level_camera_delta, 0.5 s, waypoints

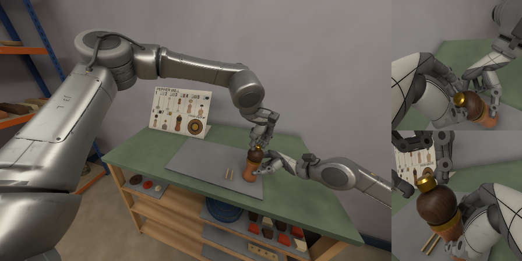R 231 391 384, -80 58 10, 13 0 99, 37, tips 14 23 134, 26 76 135, 7 76 135, -11 46 60. L 225 285 384, -1 100 -1, -84 -1 -54, 28, tips 15 -28 134, 26 -73 136, 7 -73 135, -11 -44 71. Base. Head 17 30. Camera 461, 0 50 87, 100 0 0

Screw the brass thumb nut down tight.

R500504499500500500485t496533489i498483495m499484494r500500500 L502499499501375500499t500500500i500500500m500500500r500501499 B500500500
